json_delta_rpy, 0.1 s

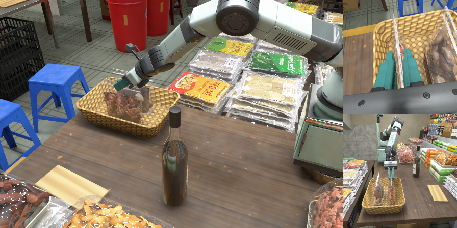R 57 -762 171, 1 -78 -63, -100 -1 0, 16. Camera 874 -191 757, -74 -33 -59, -40 91 0

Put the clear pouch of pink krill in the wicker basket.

{"arm": {"position": {"x": -0.4, "y": -0.4, "z": -1.3}, "grip": 0.00}}
